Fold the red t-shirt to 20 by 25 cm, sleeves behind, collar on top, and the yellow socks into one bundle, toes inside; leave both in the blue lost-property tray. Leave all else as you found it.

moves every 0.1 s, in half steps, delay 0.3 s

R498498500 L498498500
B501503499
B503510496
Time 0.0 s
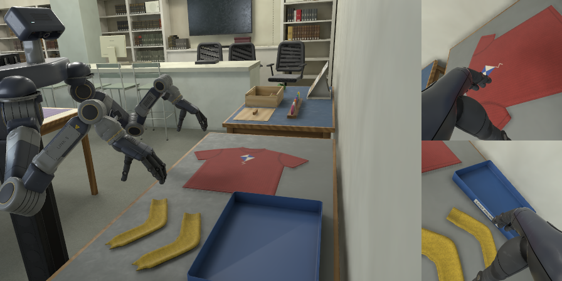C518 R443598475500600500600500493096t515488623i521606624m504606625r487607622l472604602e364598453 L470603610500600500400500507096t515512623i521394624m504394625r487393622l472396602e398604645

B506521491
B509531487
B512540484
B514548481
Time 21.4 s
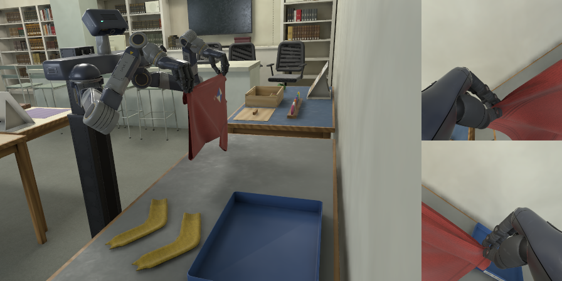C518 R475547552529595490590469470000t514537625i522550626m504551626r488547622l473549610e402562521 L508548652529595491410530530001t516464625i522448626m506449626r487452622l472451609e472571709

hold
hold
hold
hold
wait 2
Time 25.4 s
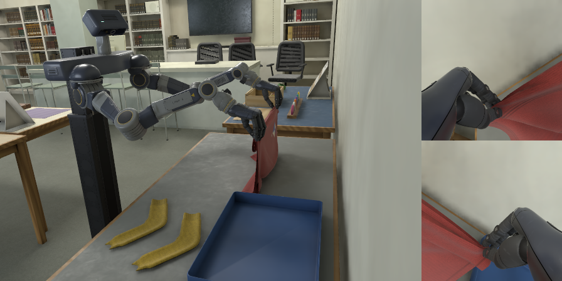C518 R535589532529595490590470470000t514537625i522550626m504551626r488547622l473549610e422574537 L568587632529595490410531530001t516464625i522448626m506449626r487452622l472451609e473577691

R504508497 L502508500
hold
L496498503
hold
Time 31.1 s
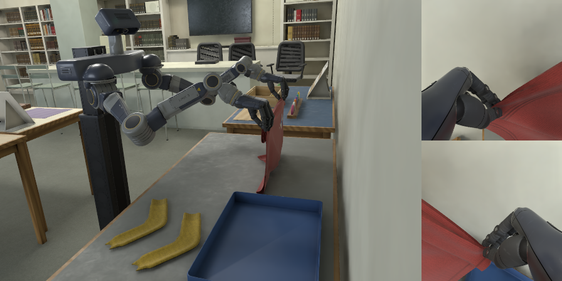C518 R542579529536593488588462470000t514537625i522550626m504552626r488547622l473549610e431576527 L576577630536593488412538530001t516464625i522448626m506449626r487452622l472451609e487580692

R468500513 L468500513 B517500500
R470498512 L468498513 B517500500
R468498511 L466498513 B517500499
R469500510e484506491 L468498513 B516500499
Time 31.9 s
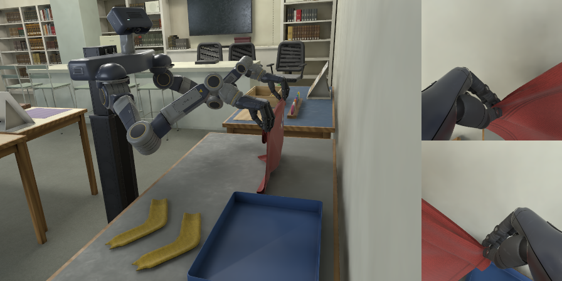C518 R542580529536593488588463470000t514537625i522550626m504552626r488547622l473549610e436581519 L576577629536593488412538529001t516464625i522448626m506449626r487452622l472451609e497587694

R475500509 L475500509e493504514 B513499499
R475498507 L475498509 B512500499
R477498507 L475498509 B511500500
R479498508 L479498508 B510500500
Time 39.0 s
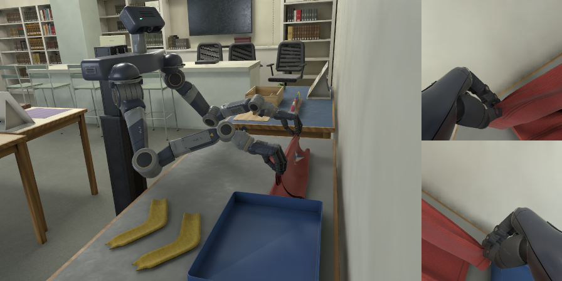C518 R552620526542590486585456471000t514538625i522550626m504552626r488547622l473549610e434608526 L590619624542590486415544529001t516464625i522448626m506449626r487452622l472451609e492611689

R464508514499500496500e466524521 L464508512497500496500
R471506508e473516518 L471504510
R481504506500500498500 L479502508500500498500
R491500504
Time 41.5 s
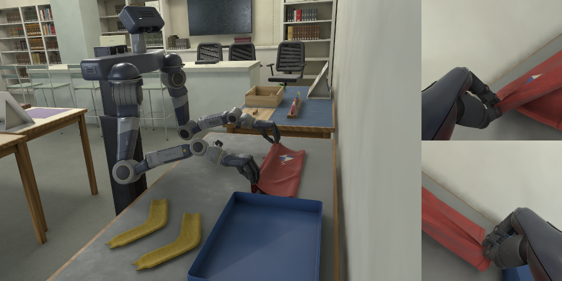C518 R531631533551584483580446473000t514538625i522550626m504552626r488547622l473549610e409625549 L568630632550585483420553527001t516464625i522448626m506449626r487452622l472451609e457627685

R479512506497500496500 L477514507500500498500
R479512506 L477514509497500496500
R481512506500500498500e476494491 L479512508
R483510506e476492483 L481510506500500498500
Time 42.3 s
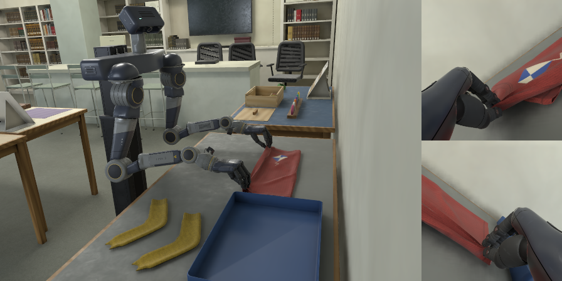C518 R523637536554582481578443474000t514538625i522550626m504552626r488547622l473549610e399626557 L559636635554582481422557526001t516464625i522448626m506449626r487452622l472451609e439628671

hold
hold
Li497522490r500501499
Rt504528487i497485493m501493495r499504500l499503500 Lt502471487i498515494m499506496r500497500l499496501
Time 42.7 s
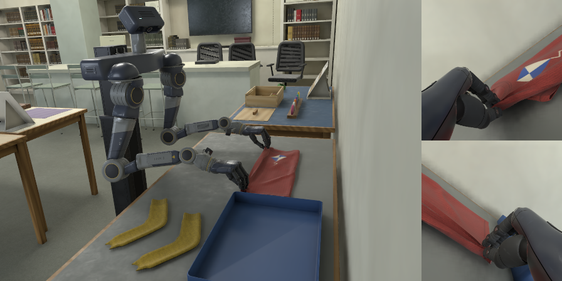C518 R522638536554582482578443474000t514538625i522550626m504552626r488547622l473549610e397625556 L558637635554582482422557526001t516464625i522448626m506449626r487452622l472451609e437628669

Rt502507496i498501499m500506499r499513501l499509501e498498492 Lt500491496i499500499m498494499r499488500l498487501
Rt501489500i499514500m500513499r499518501l499523501 Lt499509499i499486499m498487499r499483501l499481500
Rt501484500i499516500m500512499r500519501l500518500 Lt498513500i499485500m499483500r500483499
Rt501483501i499518499m500513499r501511499l501512499 Lt499516500i499482499m499486499r501489499
Rt500492500i499509499m500507500l501504499 Lt499508500i500492499m500493500r501494499l501494500
Rt500498500i499502499 Lt500502500i500499499m500499500
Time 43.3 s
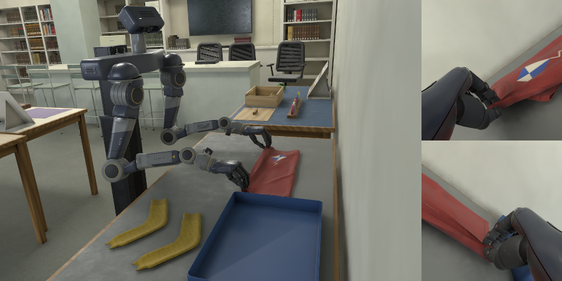C518 R522638536554582482578443474004t514538623i522556626m504558626r487558623l471559611e397624555 L558637635554582482422557526005t516463624i521443626m504442626r487442623l471440610e437628669

Rt500501500 Ll501497500
L496500501
R496498503e498498488
Re496496482
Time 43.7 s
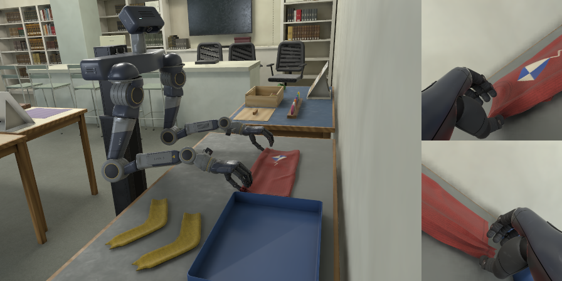C518 R522638536554582482578443474032t515523624i521571625m504570625r488569622l472571610e397624555 L558637635554582482422557526032t515477624i521429625m504430625r487430622l472429610e437628669

L496498501
Re498496488
R496500503
Re497494486
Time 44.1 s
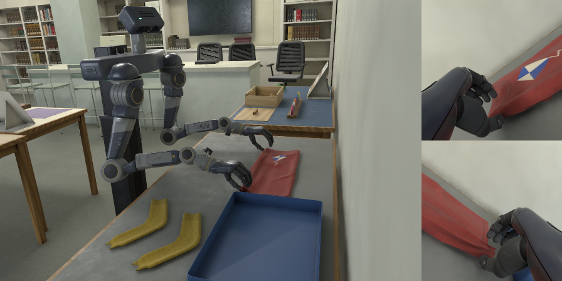C518 R522638536554582482578443474031t515524624i521570625m504570625r488569622l472572610e396624553 L558637635554582482422557526030t515476624i521431625m504430625r487430622l472428609e436628668

L496500503
hold
L498500500
hold
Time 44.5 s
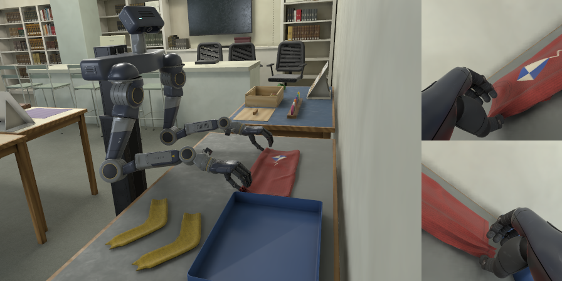C518 R521638536554582482578443474031t515524624i521570625m504570625r488569622l472572610e396623550 L557637635554582482422557526030t515476624i521431625m504430625r487430622l472428609e436628668

hold
R493498504e493494487 L493498504e490498484
R485498505e486492482 L487498507e483496475
R479496506e480490484 L479496508e476494474
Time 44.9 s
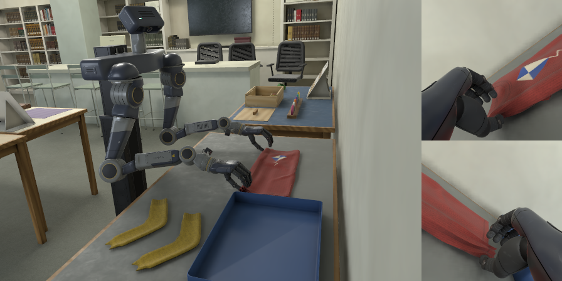C518 R521638536554582482578443474031t515524624i521570625m504570625r488569622l472572610e396623550 L557637635554582482422557526030t515476624i521431625m504430625r487430622l472428609e436628668

R473496508e476488484 L473496508
R469494510e474484481 L471496510
R469492510e474480475 L472494512
R473492510e480480473 L471490510
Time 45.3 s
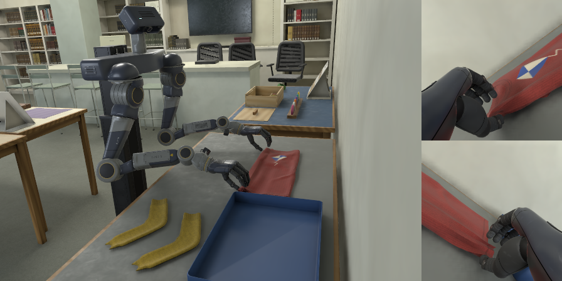C518 R519637537554582482578443474031t515524624i521570625m504570625r488569622l472572610e393621547 L555637636554582482422557526030t515476624i521431625m504430625r487430622l472428609e433627663

R477490509500500502500e486482472 L475488507500500502500
R481484508503500504500e492480469 L479486508501500504500
R483480508503500505500e499478464 L482482510501500506500
R485476507502500508500e505474456 L481478508502500508500
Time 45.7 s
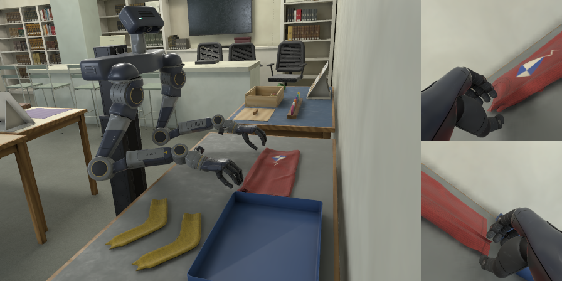C518 R513636539554582482578443474031t515524624i521570625m504570625r488569622l472572610e387617542 L549636638554582482422557526030t515476624i521431625m504430625r487430622l472428609e426624658

R485472507502500508500e510470449 L483472506504500507500
R487468505502500508500e513466444 L485468507504500507500
R489464504501500506500e517466445 L487466507501500506500
R493464506501500506500e518472458 L491466506501500506500
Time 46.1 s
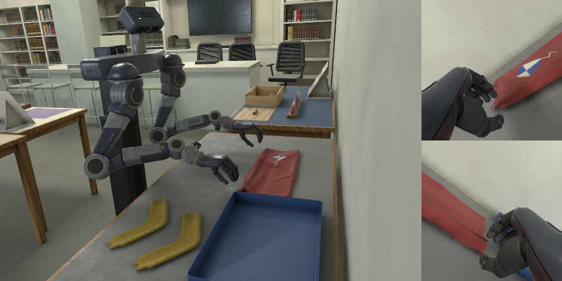C518 R509632540551584483580447473031t515524624i521570625m504570625r488569622l472572610e387612535 L545632640551584482420554527030t515476624i521431625m504430625r487430622l472428609e424623656

R495468503501500506500e517482474 L493468504501500506500
R496474503 L495474503501500504500
R498482502500500502500 L496484501500500502500
R498490502 L496490501
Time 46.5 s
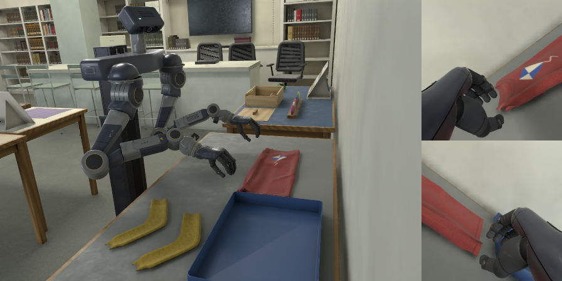C518 R507625541546587484583451472031t515524624i521570625m504570625r488569622l472572610e390605524 L542625641547587484418549528030t515476624i521431625m504430625r487430622l472428609e427624657

R498496502 L498496502
hold
hold
hold
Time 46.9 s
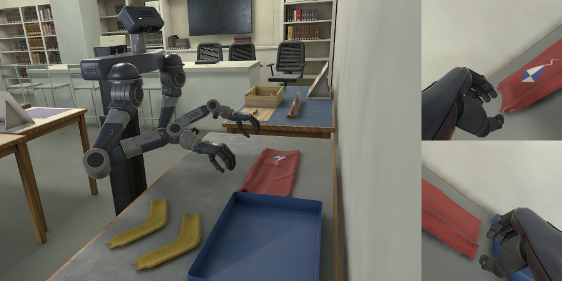C518 R506621541544588485584453472031t515524624i521570625m504570625r488569622l472572610e392604522 L541621641545588485417547528030t515476624i521431625m504430625r487430622l472428609e429625659

hold
B504500496
B515501485
L500502500500500502500 B529502471
B541502459
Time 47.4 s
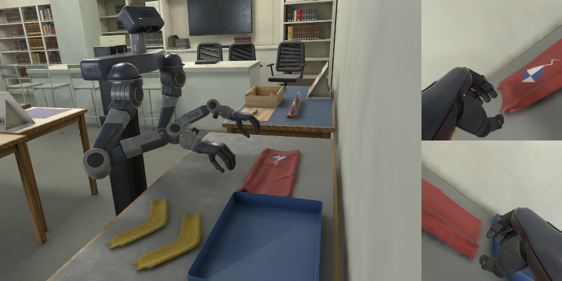C518 R506621541545588485584453472031t515524624i521570625m504570625r488569622l472572610e392604522 L541621641545588485417547528030t515476624i521431625m504430625r487430622l472428609e429625659

B546501455
B544501457
B535502465
B520501479
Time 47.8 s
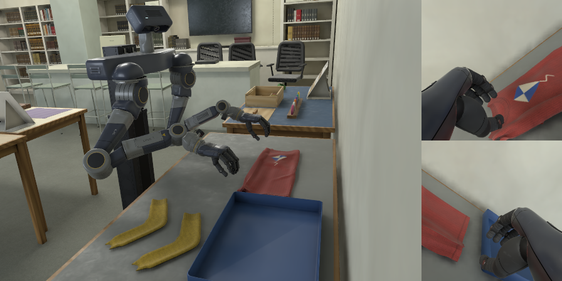C518 R510621529543588480580453464031t515524624i521570625m504570625r488569622l472572610e394604520 L555621624543588481419547536030t515476624i521431625m504430625r487430622l472428609e443625655

hold
hold
R495498503500500500500
hold
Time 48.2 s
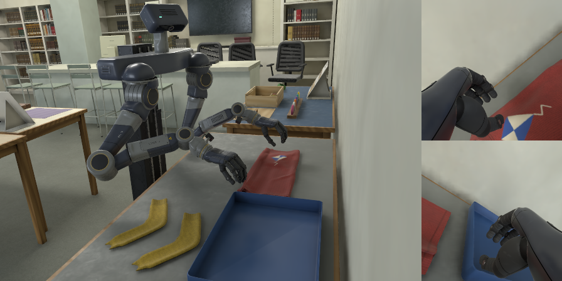C518 R515622516541588477577453457031t515524624i521570625m504570625r488569622l472572610e397604518 L567622607540589477423546543030t515476624i521431625m504430625r487430622l472428609e459625647

hold
hold
R498496502
L496496503
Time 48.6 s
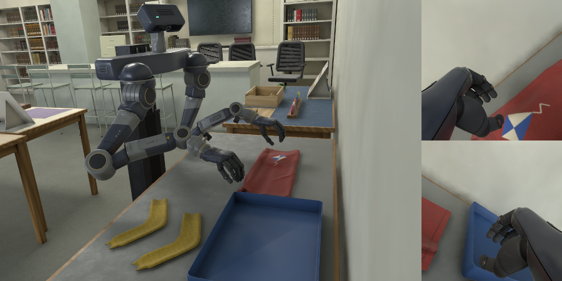C518 R513621517541588477577453457031t515524624i521570625m504570625r488569622l472572610e397604518 L565621608541588477423547543030t515476624i521431625m504430625r487430622l472428609e459625647

hold
hold
R502498508500496502500t500492500i500508500m500508500r500509500l500509500 L502500498500504502500t500507500i500492500m500492500r500492500l500492500
R506498517499490504500t500487500i500513500m500512500r500512500l500513500 L503498495502508502500t500513500i500487500m500487500r500488500l501488500
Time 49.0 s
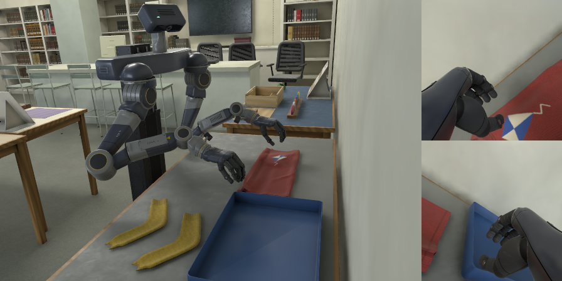C518 R513621517541588477577453457031t515524624i521570625m504570625r488569622l472572610e397604518 L566621608541588477423547543030t515476624i521431625m504430625r487430622l472428609e459625647

R510498527499484506500m500511500r500512500 L505496493505512503500r500488500l500489500
R511496532500480508500 L508496488507516505500
R512494538498476511500 L509498486509518506500
R515496544498472511500 L509498484509520506500
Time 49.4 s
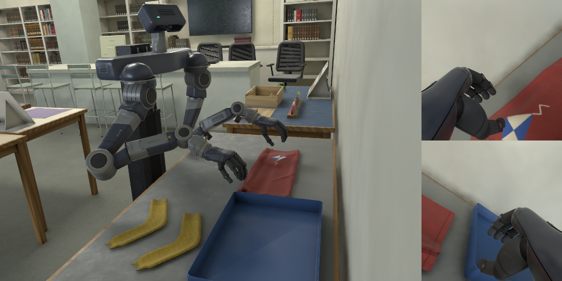C518 R514621519540589479580455461049t515515624i521579625m504579625r488579622l472582610e398603516 L566621607539589477424545547048t515484624i521421625m504421626r487421622l473419610e462626649

R518496545499472513500 L508496482509522506500
R517498543499472513500 L508496482509524506500
R517498543499470513500 L508496480509524506500
R515496544500470512500e548446457 L506496480509522506500
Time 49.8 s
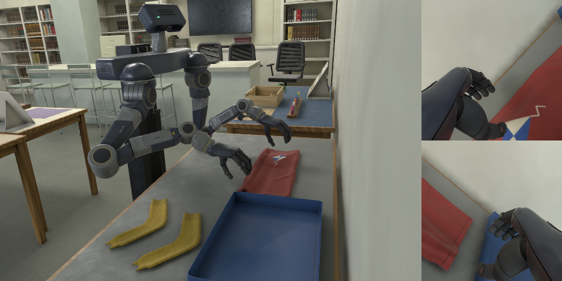C518 R517621527536592485590461478057t515511624i521582625m504582625r487583622l472584610e404597508 L568621604532592478430538560056t515489624i521418625m504417626r487417622l472416610e478628662

R515496544500472512500e551444461 L506498480509522506500
R517496541499472513500 L507498482510522508500
R517498541499470513500 L506496480510522508500
R517498541500470510500 L506498478509522506500
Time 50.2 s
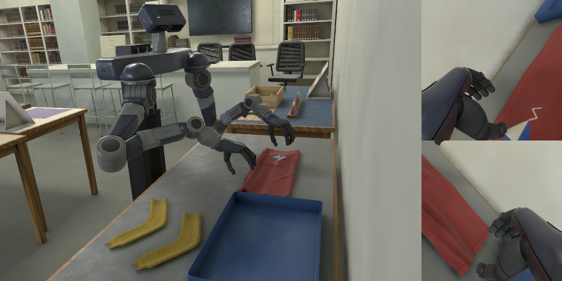C518 R521621536530595491595469496057t515511624i521582625m504582625r487583622l472584610e414587499 L569621599524595481439531573056t515489624i521418625m504417626r487417622l472416610e496624673

R515498542500470510500 L506498480509522506500
R515498542499472513500 L504496481509522506500
R516498539499472513500 L504498479509524506500e555464501
R516498539499472513500 L504498479508524507500e553464497
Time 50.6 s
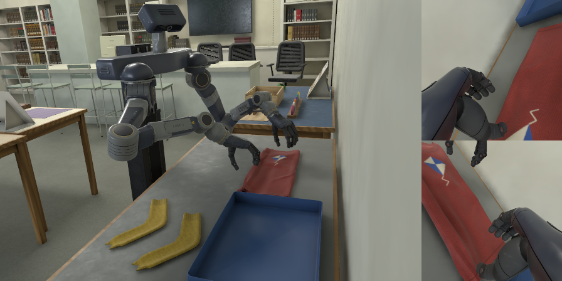C518 R525620546522598497596479521057t515511624i521582625m504582625r487583622l472584610e426575493 L571621594515598486452520585056t515489624i521418625m504417626r487417622l472416610e511618676

R516498539499470513500 L504498479508522507500
R514498540500470512500e559458508 L502498479509522506500
R514496540500472510500e558466513 L501498477509522506500
R514498540498472511500 L501498477509522506500
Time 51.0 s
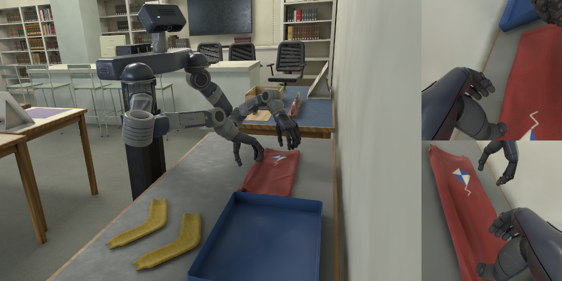C518 R528620555512599499590489541057t515511624i521582625m504582625r487583622l472584610e439564491 L572620590508599490467512594056t515489624i521418625m504417626r487417622l472416610e523610676

R516498539500472510500 L501498477509522506500
R516500539500470510500 L502498479507522505500
R512504538499468506500 L498504480504524501500
R512508538500468502500 L497508478500526500500
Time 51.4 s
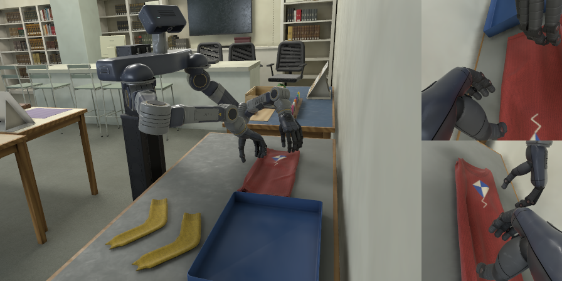C518 R531620563505600500581496558057t515511624i521582625m504582625r487583622l472584610e452557494 L572620586502600497481504598056t515489624i521418625m504417626r487417622l472416610e532604672

R512512538500470500500e537524523 L497512478500526500500
R514518536500470498500e538522525 L497516478500526500500
R513522534500468498500e536528527 L496522478500526500500
R513524534500468500500e537534531 L496524478500526500500
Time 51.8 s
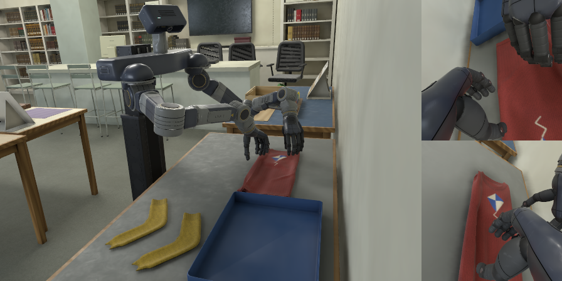C518 R535621572499600500563500577057t515511624i521582625m504582625r487583622l472584610e462561498 L573622580500600500502500600056t515489624i521418625m504417626r487417622l472416610e537599667

R512522530500472500500e533530530 L498520480500524498500
R510520527500476500500e528522527 L496520482498520498500
R506514521502482500500e521514520 L495514487498514500500
R503508514500488498500e515510515 L496510493500510500500
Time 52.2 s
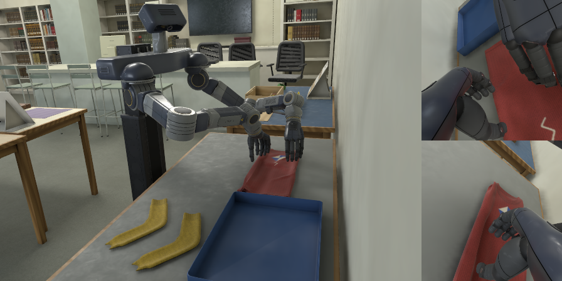C518 R538626580500600500543500590057t515511624i521582625m504582625r487583622l472584610e470566504 L572627575500600500522500598056t515489624i521418625m504417626r487417622l472416610e539596661

R501504506500494498500e508508509 L497504496
L498500498500502500500
hold
hold
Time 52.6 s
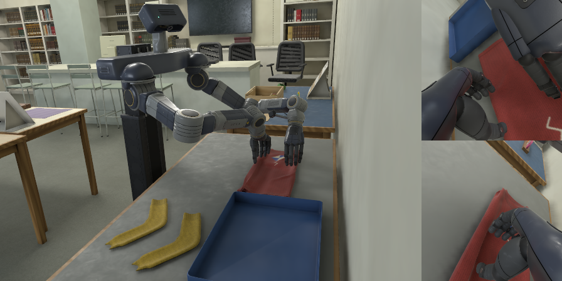C518 R540629583500600500532500595057t515511624i521582625m504582625r487583622l472584610e475569509 L572630573500600500532500595056t515489624i521418625m504417626r487417622l472416610e540595658

R496508501 L498506500
R496516501 L498514500
R496518499 L496518499
R496518499 L496518499
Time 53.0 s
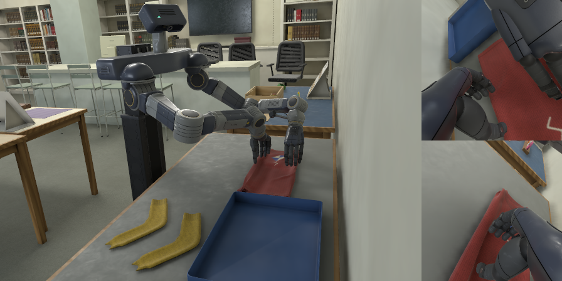C518 R540630583500600500532500595057t515511624i521582625m504582625r487583622l472584610e475570509 L572630573500600500532500595056t515489624i521418625m504417626r487417622l472416610e540595657

R494518499 L498518498
R494518501 L498518498
R496518501 L498518500
R496518501 L498518500
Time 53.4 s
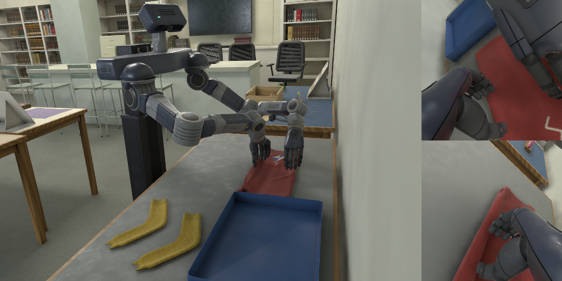C518 R539634583500600500532500595057t515511624i521582625m504582625r487583622l472584610e475572509 L572634572500600500532500595056t515489624i521418625m504417626r487417622l472416610e539597657

R496510501 L498510500
hold
hold
hold
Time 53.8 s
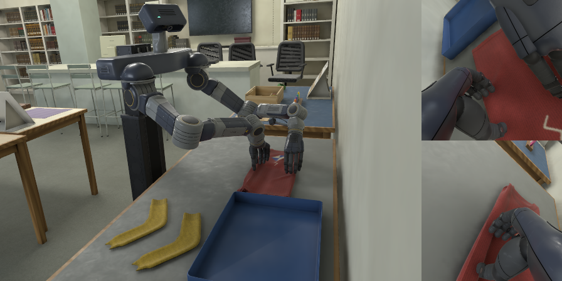C518 R539638583500600500532500595057t515511624i521582625m504582625r487583622l472584610e474575510 L572638572500600500532500595056t515489624i521418625m504417626r487417622l472416610e538598657

R498500500 L498500500
R498504500 L498502500
R498506500 L498506500
R498506500 L498506500
R498506500 L498506500
R498506500 L498506500
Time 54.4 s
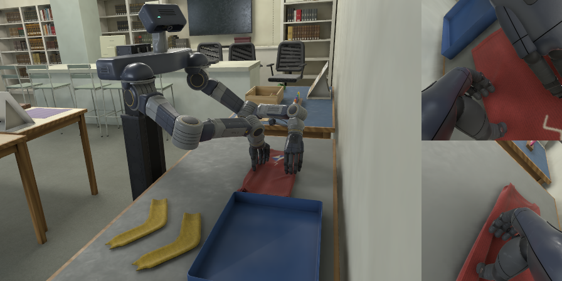C518 R539639583500600500532500595057t515511624i521582625m504582625r487583622l472584610e474575510 L572639572500600500532500595056t515489624i521418625m504417626r487417622l472416610e538598657

R498506500e505498503 L496506501
R498506500 L496506501
R498506500 L498506500
R496508501 L498506500
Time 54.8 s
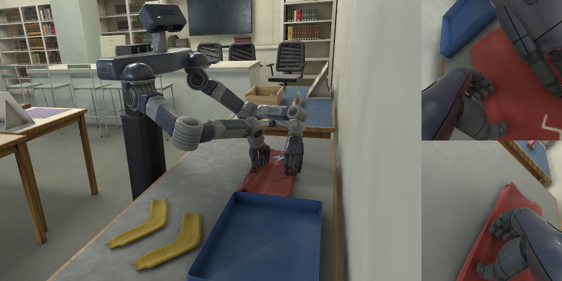C518 R539640583500600500532500595057t515511624i521582625m504582625r487583622l472584610e474576510 L572640572500600500532500595056t515489624i521418625m504418626r487417622l472416610e538599656

R498506500 L498506500
Rt500501500
R498500500 L498500500t500499500
Rm500501500
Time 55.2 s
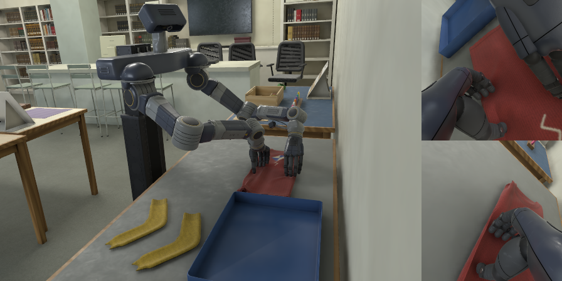C518 R539641583500600500532500595057t515511624i521582625m504582625r487583622l472584610e474576510 L572641572500600500532500595056t515489624i521418625m504418625r487417622l472416610e537599656

Ri501500501 Li501499500
hold
hold
hold
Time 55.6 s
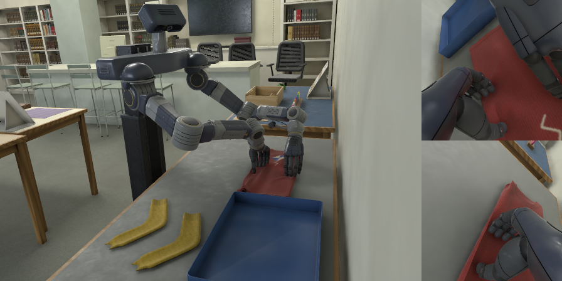C518 R539641583500600500532500595056t515511624i521582625m504582625r487583622l472584610e474576510 L572641572500600500532500595056t515489624i521418625m504418625r487417622l472416610e538599656

hold
R498504500 L498502502
Rt499501501m500501501 L498504502i500500501
L498506500
R498506500
Ri500500499 Lt501499500i499500500
Rt500499499i500501499r500499500
Rt500503500i500498500m500499500r500494500l500494499
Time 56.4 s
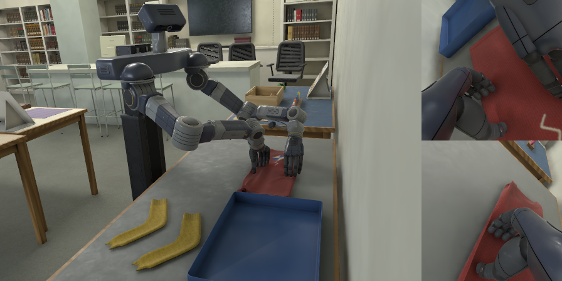C518 R539641583500600500532499595056t515511625i521582626m504582625r487583622l472584610e474576511 L572641572500600499532501595056t515489624i521418626m504418625r487417622l472416610e537599656

Rt500508499i500496500m500497499 L498506502
Rt500507499r500494500l500495500 Li500499499
Rt500505500l500498500
Rt500502500i500497500m500497500r500496500l500497500
Rl500497500
Rt500501500r500497500l500497500 L498506500
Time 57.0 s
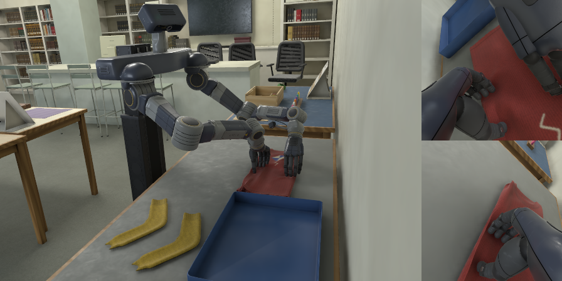C518 R539641584500600500532500595052t515513625i521580625m504580625r488578622l473579609e474576511 L572641572500600499532501595056t515489624i521418626m504418625r487417622l472416610e537599656

Rm500498501
Rr500498500
Rt500504500i500497500m500498500l500499500 Lt500494500i500505500m500505500r500505500l500503500
Rt501516498i500491499m500495499l500499500 Lt500495500
Rt502528493i499485497m500491498r500499500 L498508502t500495500r500505500l500503500
Rt503534490i499482496m500489498r500498500l500497500 Lt500495500i500504500m500505500r500505500l500503500
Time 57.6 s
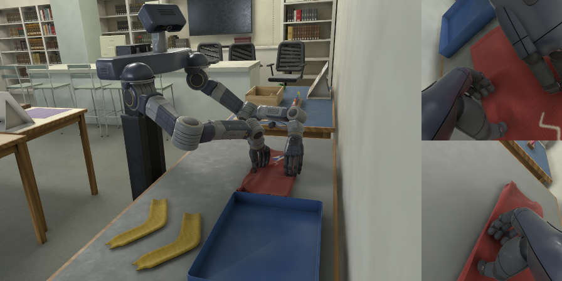C518 R539641584500600500532500595048t515515624i521578625m504577625r488572622l472574609e474576511 L572641572500600499532500595056t515489624i521417625m504418625r487417622l472416610e537599656

Rt503526491i499484496m500489498r500495500l500495500 Li500504500m500505500r500505500
R498504498i500488498m500491499r500493500l500493500 Li500504500r500505500l500503500
R498504498t501511496i500488497m500492499r500493500l500493500 Lt500495500i500504500m500505500r500505500l500503500
R498504498t501513495i500487497m500493499r500494500l500494500 Li500504500r500505500l500503500
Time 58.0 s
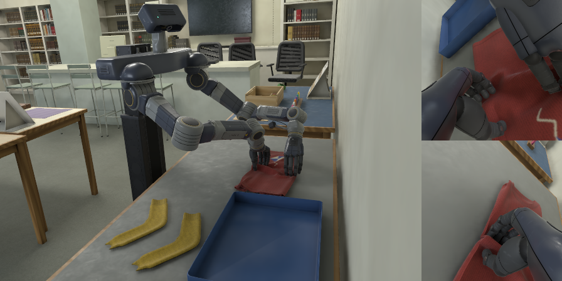C518 R539642584500600500532500595013t516539619i520564623m504569623r488570622l472573609e474577511 L572641572500600499532500595049t515486624i521422625m504422625r487423622l472420610e537599656

Rt502515494i500486496m500493499r500495500l500495500 Lt500495500m500504500r500505500l500503500
R498506498m500493498r500496500l500496500 Lt500495500i500504500m500504500r500505500l500504500
Rt502517492i500485495m500492498r500496500l500496500 Lt500495500m500504501r500506500
Ri499484495m501492498 Lt500494500i500503501m500504501r500505500l500504500
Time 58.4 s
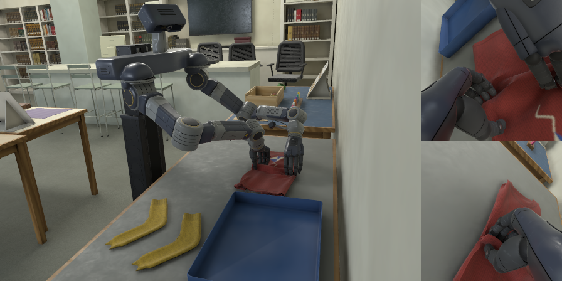C518 R539642584501600501532499595004t517543619i520562623m504562623r488563622l472565609e474577511 L572641572500600500532500595042t515484624i521426625m504427625r487429622l472423610e537599656

Rm501492498r500497500l500498500 L498508500t500494500i500503501m500505500r500506500l500504500
Rt502519491i499484494m501492497l500498500 Lt500494500i500504500m500506500r500506500l501505500
Ri500483494m500491497r500497499 Lt501493500i500506500m500506500r500506500l501506500
R497506496t502520491l501498500 Lt501493500i500506500m500505500r500506500l500506500
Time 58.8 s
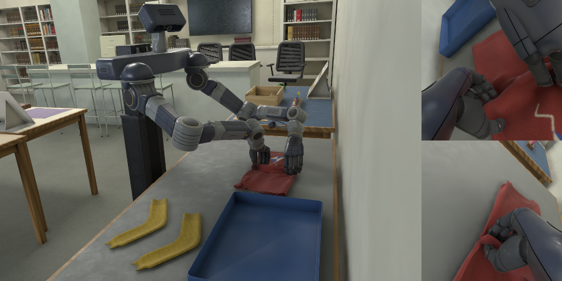C518 R539642584501600501532499595003t517543620i521561624m504560624r487558622l472560609e474577511 L572641572500600500532500595036t515481625i521430625m504431626r487436622l472428610e537599656

Lt500493500i500505500m500506500r500506500l500506500
Rt502521490i499482493m500491496r500498500l500498500 Lt500492500i500506500m500506500r500506500l500506499
Lt500492500i500507500m500506500r500506500l500506500
Rr500498500 Lt500491499i500506500m500506500r500506499l500506500
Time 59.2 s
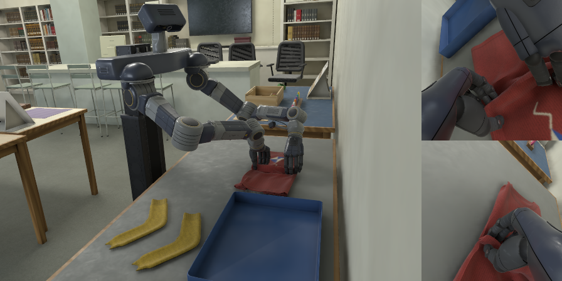C518 R539641584501600501532499595002t517543620i521560625m504559624r487556622l472558609e474577511 L572641572500600499532500595025t515476625i521435626m504437626r487443622l473434610e537599656

Lt500496499i500508500m500506500l500505500
Li500508499m500506499l500506500
L498508502i500509499m500507499l500506500
Li500510498m500506499r500501500l500506500
